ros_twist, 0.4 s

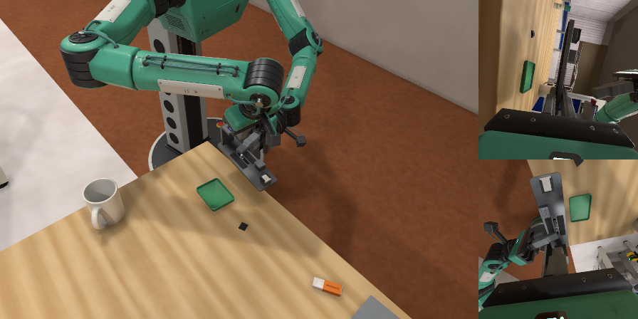R 551 -411 985, -37 15 -91, -28 -96 -4, 0. L 538 -392 900, -2 -100 -4, 1 -4 100, 11. Camera 969 -936 1573, -44 55 -71, 78 63 0

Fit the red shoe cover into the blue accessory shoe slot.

right_twist: {linear: {x: -0.012, y: 0.002, z: 0.001}, angular: {x: 0.00, y: 0.00, z: 0.00}}
right_gripper: {position: 0.000}
left_twist: {linear: {x: 0.000, y: 0.000, z: 0.000}, angular: {x: 0.00, y: 0.00, z: 0.00}}
left_gripper: {position: 0.000}
